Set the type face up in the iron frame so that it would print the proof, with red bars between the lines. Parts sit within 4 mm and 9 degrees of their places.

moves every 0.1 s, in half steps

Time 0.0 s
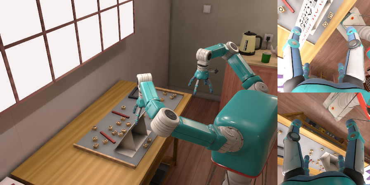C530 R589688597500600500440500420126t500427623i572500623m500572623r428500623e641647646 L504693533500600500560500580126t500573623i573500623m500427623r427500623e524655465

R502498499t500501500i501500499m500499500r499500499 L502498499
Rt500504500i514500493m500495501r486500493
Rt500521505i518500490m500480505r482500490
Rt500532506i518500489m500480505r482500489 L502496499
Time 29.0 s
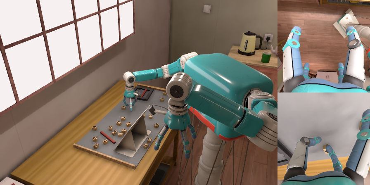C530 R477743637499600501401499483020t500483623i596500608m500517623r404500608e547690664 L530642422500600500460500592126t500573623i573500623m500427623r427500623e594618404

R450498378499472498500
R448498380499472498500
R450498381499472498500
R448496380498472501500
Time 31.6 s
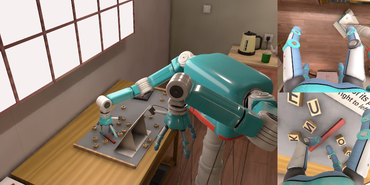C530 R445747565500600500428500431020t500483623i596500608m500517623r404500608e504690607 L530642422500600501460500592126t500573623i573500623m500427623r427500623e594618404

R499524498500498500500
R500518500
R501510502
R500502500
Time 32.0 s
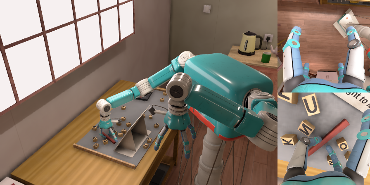C530 R445751565500600500428500430020t500483623i596500608m500517623r404500608e504690605 L530642422500600500460500592126t500573623i573500623m500427623r427500623e594618404

R498498497
R494498492
R491498491
R491498491
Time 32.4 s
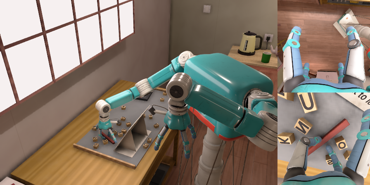C530 R443752563500600500428500430020t500483623i596500608m500517623r404500608e503689603 L530642422500600501460500592126t500573623i573500623m500427623r427500623e594618404

R495496493
R499492498
R502480503
R506468505
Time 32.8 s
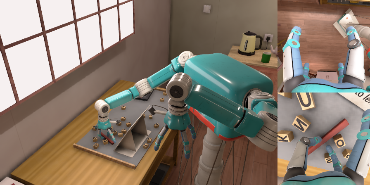C530 R443750563500600500428500430020t500483623i596500608m500517623r404500608e503688602 L530642422500600501460500592126t500573623i573500623m500427623r427500623e594618404

R506470505
R505480504
R504488502
hold
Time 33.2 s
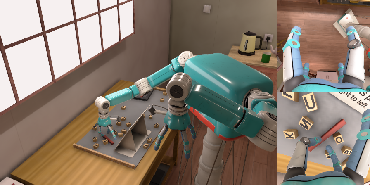C530 R443746563500600500428500430020t500483623i596500608m500517623r404500608e503688605 L530642422500600501460500592126t500573623i573500623m500427623r427500623e594618404

hold
hold
R500488500
R501482502
R505488504500502500500
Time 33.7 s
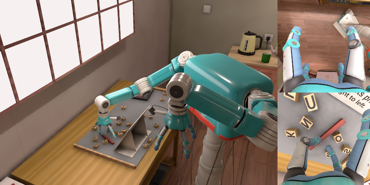C530 R443744563500600500428500430020t500483623i596500608m500517623r404500608e503688605 L530642422500600501460500592126t500573623i573500623m500427623r427500623e594618404

R508500504
R505504504500502500500
hold
hold
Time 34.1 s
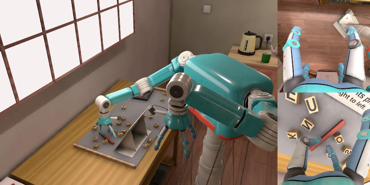C530 R444745564500600500427500431020t500483623i596500608m500517623r404500608e503688606 L530642422500600501460500592126t500573623i573500623m500427623r427500623e594618404

hold
hold
R500504500
R499512498500502500500
R500520497
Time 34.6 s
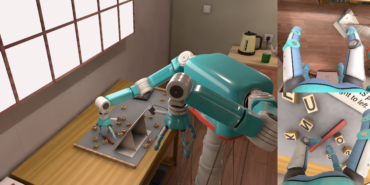C530 R444747564500600500427501432020t500483623i596500608m500517623r404500608e503688605 L530642422500600501460500592126t500573623i573500623m500427623r427500623e594618404

R500526497498502501500
R500524500
R501518502
R502512499
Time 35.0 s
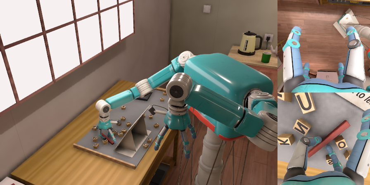C530 R444752563500600500426500432020t500483623i596500608m500517623r404500608e504690603 L530642422500600500460500592126t500573623i573500623m500427623r427500623e594618404

R503506500
hold
R501498502
hold
hold
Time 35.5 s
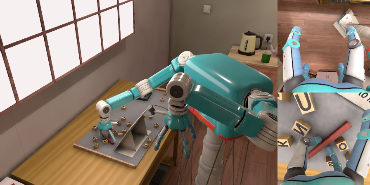C530 R444753563500600500426500432020t500483623i596500608m500517623r404500608e504690603 L530642422500600501460500592126t500573623i573500623m500427623r427500623e594618404

hold
hold
R502496499
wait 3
Rt500505500m500493500
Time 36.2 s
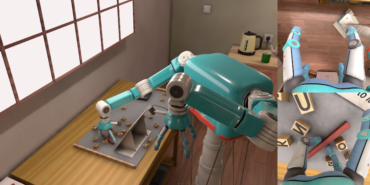C530 R444753563500600500426500432020t500484623i596500608m500517623r404500608e504690603 L530642422500600501460500592126t500573623i573500623m500427623r427500623e594618404

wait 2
Rm500496499
Rt500503499m500494498
Rt500504498m500492497
Rt500505498m500491497
Rt500506497m500490496
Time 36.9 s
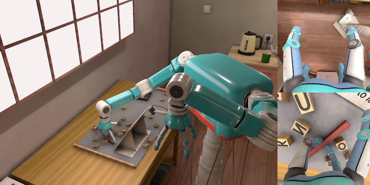C530 R444753563500600500426500432010t500487624i596500608m500511624r404500608e504690603 L530642422500600501460500592126t500573623i573500623m500427623r427500623e594618404

Rt500507497m500489495
Rt500508496m500488494
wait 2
R501490502
R501480502
R501464502
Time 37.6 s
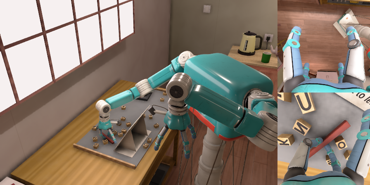C530 R444752563500600500426500432010t500487624i596500608m500511624r404500608e504690603 L530642422500600501460500592126t500573623i573500623m500427623r427500623e594618404

R504452509500502500500
R512460531501508502500
R522476558501514502500
R531490588501520502500
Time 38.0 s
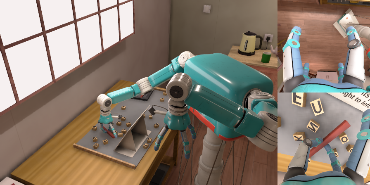C530 R446744570499600500423499437010t500487624i596500608m500511624r404500608e505690612 L530642422501600501460500592126t500573623i573500623m500427623r427500623e594618404

R539496610501524502500
R545498618500526503500
R544498616500526503500
R542500617500526503500
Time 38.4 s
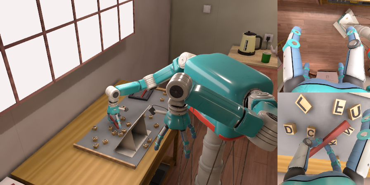C530 R455744595497600501412498453010t500487624i596500608m500511624r404500608e517694635 L530642422501600501460500592126t500573623i573500623m500427623r427500623e594618404

R542500617501526504500
R543500619502526503500
R542498617501526502500
R542498617500526503500
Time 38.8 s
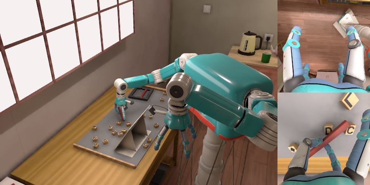C530 R464744621495600502404496471010t500487624i596500608m500511624r404500608e532693653 L530642422501600501460500592126t500573623i573500623m500427623r427500623e594618404

R544500616501526504500
R544500616501526504500
R542498617498526504500
R543498619500526503500
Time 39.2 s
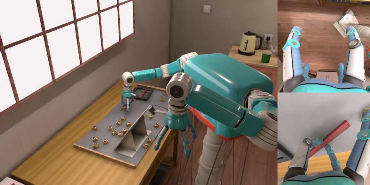C530 R473745646492600502401492491010t500487624i596500608m500511624r404500608e547689665 L530642422501600501460500592126t500573623i573500623m500427623r427500623e594618404

R543500619501526504500
R542500617501526504500
R544500616500526503500
R544500616498526504500
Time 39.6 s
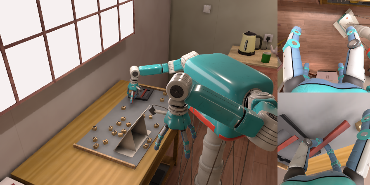C530 R483745673490599504401490511010t500487624i596500608m500511624r404500608e560684672 L530642422500600501460500592126t500573623i573500623m500427623r427500623e594618404

R544500616499526506500
R540500607498524504500
R533500592500522503500
R521498561501514502500
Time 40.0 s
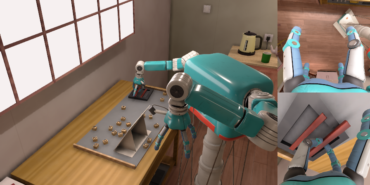C530 R490745694488599504405487527010t500487624i596500608m500511624r404500608e567682674 L530642422500600501460500592126t500573623i573500623m500427623r427500623e594618404

R512498531501506502500
R504498512
R502498503500502500500
hold
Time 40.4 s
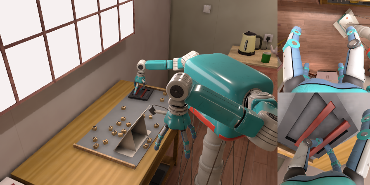C530 R493745700487599505406486532010t500487624i596500608m500511624r404500608e567681674 L530642422500600501460500592126t500573623i573500623m500427623r427500623e594618404

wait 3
R500498500
hold
R500498500
hold
R500498500
hold
R500498500501500502500
R502498499502498506500
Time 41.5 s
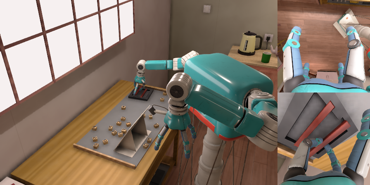C530 R492745700487599505406486532010t500487624i596500608m500511624r404500608e567681674 L530642422500600500460500592126t500573623i573500623m500427623r427500623e594618404

R503498498504498509500
R504496499505500511500
R502496499503500508500
hold
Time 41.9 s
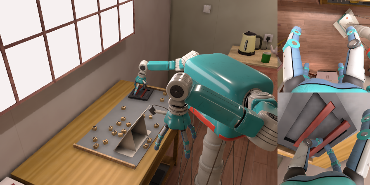C530 R493745700480598508407479531010t500487624i596500608m500511624r404500608e572682674 L530642422500600500460500592126t500573623i573500623m500427623r427500623e594618404

R500496500501500502500
hold
hold
R501502502
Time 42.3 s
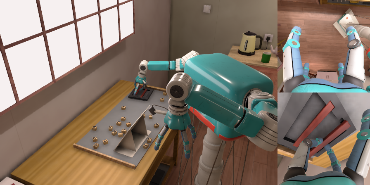C530 R493745700480598508407478531010t500487624i596500608m500511624r404500608e572682674 L530642422500600500460500592126t500573623i573500623m500427623r427500623e594618404

R502506503502498499500
R502508503
R502506503
R501508502
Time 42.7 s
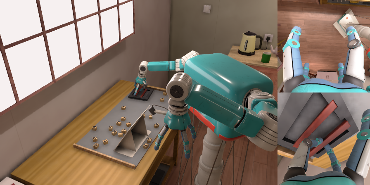C530 R493747700480598509407478530010t500487624i596500608m500511624r404500608e572683674 L530642422500600500460500592126t500573623i573500623m500427623r427500623e594618404

R500508500
R499504496
R498500494
R499500496498500501500
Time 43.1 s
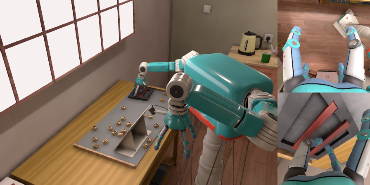C530 R492748700480598509407478530010t500487624i596500608m500511624r404500608e571684673 L530642422500600500460500592126t500573623i573500623m500427623r427500623e594618404

R503502500496500501500
R506502501
R506500501
R503502500498500494500
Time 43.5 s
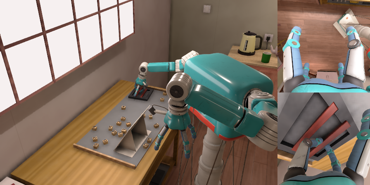C530 R493749700480598507407478530010t500488624i596500608m500511624r404500608e572684673 L530642422500600500460500592126t500573623i573500623m500427623r427500623e594618404

R501504502496500488500
R498506501494500485500t500501500m500498498
R498506501495500486500m500497497
R498504501497500490500m500496496
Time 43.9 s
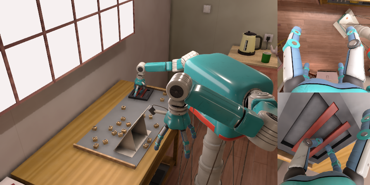C530 R493751700489599504406489531012t500488624i596500608m500513624r404500608e565683673 L530642422500600500460500592126t500573623i573500623m500427623r427500623e594618404

R498502501497500492500m500493495
Rt500502498m500491495
Rt500503497m500489495
hold
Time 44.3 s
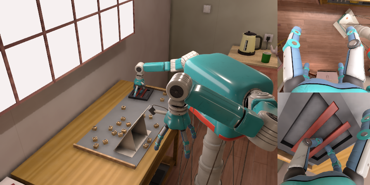C530 R492751700493600502405492531011t500487623i596500608m500511622r404500608e563683673 L530642422500600500460500592126t500573623i573500623m500427623r427500623e594618404

hold
Rt500493500m500508499
Rt500486498
Rt500488497m500508499
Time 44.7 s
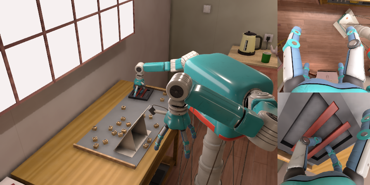C530 R492751700493600503405492531021t500481622i596500608m500515621r404500608e563683673 L530642422500600500460500592126t500573623i573500623m500427623r427500623e594618404

Rt500492500m500510500
Rt500500502m500507502
Rm500504501
Rt500503501m500501501
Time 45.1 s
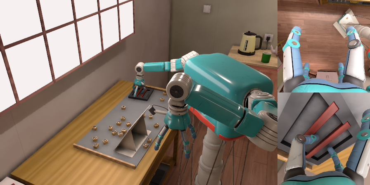C530 R492751700493600503405492531035t500475623i596500608m500523622r404500608e563683673 L530642422500600500460500592126t500573623i573500623m500427623r427500623e594618404

hold
hold
hold
R500490500
R502480499
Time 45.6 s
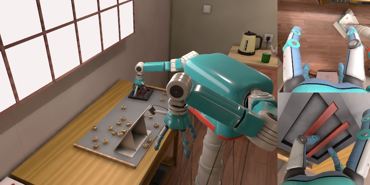C530 R492750700493600503405492531033t500477623i596500608m500523623r404500608e563683673 L530642422500600500460500592126t500573623i573500623m500427623r427500623e594618404

R503468493
R503460483502498499500
R507468455500494497500
R510482424500492497500
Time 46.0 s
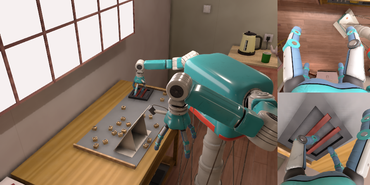C530 R493743692494600503404493528033t500477623i596500608m500523623r404500608e566680675 L530642422500600500460500592126t500573623i573500623m500427623r427500623e594618404

R513492397500492497500
R515496384498490497500
R516496378498488497500
R516496375499488496500
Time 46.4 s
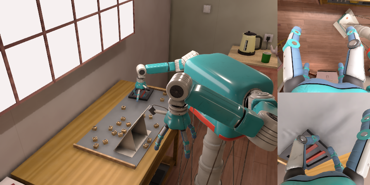C530 R497743667496600502402495520033t500477623i596500608m500523623r404500608e571683674 L530642422500600500460500592126t500573623i573500623m500427623r427500623e594618404

R515496376499490496500
R515496376498490497500
R515496376497488495500
R514496379497488495500
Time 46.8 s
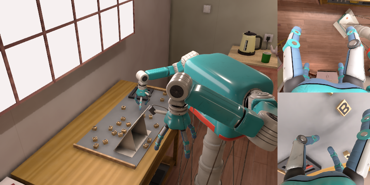C530 R500742639499600501401499512033t500477623i596500608m500523623r404500608e567688670 L530642422500600500460500592126t500573623i573500623m500427623r427500623e594618404

R513496387498490497500
R512496403499490498500
R508496435499494498500
R505496469499498498500
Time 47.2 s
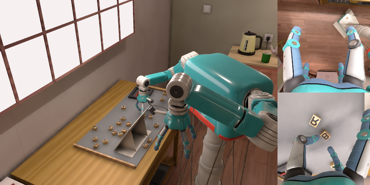C530 R502742621500600501400500507033t500477623i596500608m500523623r404500608e560694665 L530642422500600501460500592126t500573623i573500623m500427623r427500623e594618404

R503498490
R500498497
hold
hold
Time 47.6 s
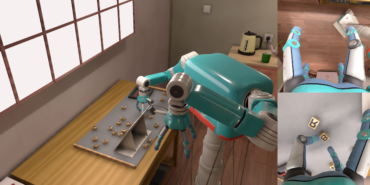C530 R502742620500600501400500506033t500477623i596500608m500523623r404500608e559694665 L530642422500600500460500592126t500573623i573500623m500427623r427500623e594618404

R501506502
R501514502498498501500
R500524500
R499530498499498498500
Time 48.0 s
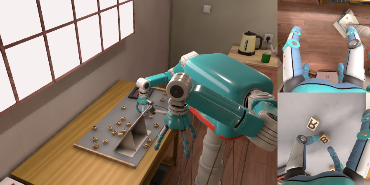C530 R502746620500600500400500505033t500477623i596500608m500523623r404500608e560695664 L530642422500600500460500592126t500573623i573500623m500427623r427500623e594618404

R499528498
R500520500
R501512502
R501506502
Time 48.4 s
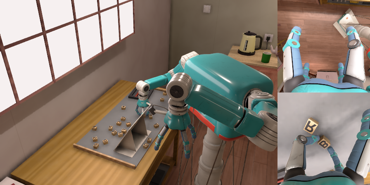C530 R502751620501600500400501505033t500477623i596500608m500523623r404500608e560697663 L530642422500600500460500592126t500573623i573500623m500427623r427500623e594618404

R500502500
hold
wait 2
Rt500505500m500493500
hold
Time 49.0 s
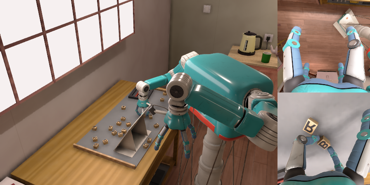C530 R502751620501600500400501505031t500478623i596500608m500522623r404500608e560697663 L530642422500600500460500592126t500573623i573500623m500427623r427500623e594618404

hold
Rm500497500
Rt500502500m500496500
Rt500503500m500494500
Rt500504500m500492499
Rt500505499m500492498
Rt500506498m500491496
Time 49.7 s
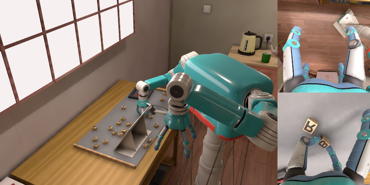C530 R502751620501600500400501505023t500481624i596500608m500517625r404500608e560697663 L530642422500600500460500592126t500573623i573500623m500427623r427500623e594618404

Rt500506496m500492495
hold
hold
R502488499
R501480502
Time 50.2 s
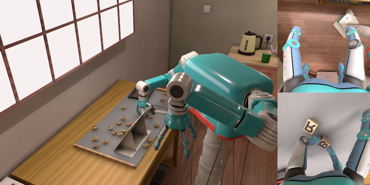C530 R502750620501600500400501505023t500482623i596500608m500517623r404500608e560697663 L530642422500600500460500592126t500573623i573500623m500427623r427500623e594618404

R501480509
R503484522500502503500
R507486554501506504500
R511488588502508503500
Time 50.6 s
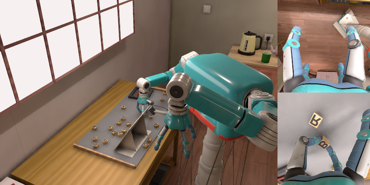C530 R502747626499600500400499507023t500482623i596500608m500517623r404500608e564693666 L530642422500600501460500592126t500573623i573500623m500427623r427500623e594618404

R517490613502510503500
R517490628501512504500e567460528
R517488630502512506500
R517488630502512506500
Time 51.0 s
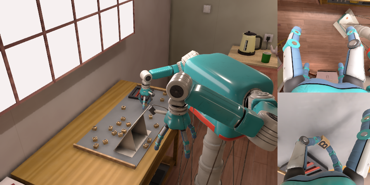C530 R506745653496600501401496515023t500482623i596500608m500517623r404500608e577684673 L530642422500600501460500592126t500573623i573500623m500427623r427500623e594618404

R518488632502512506500
R517488633502512506500
R517488630502512506500
R517488630503514505500
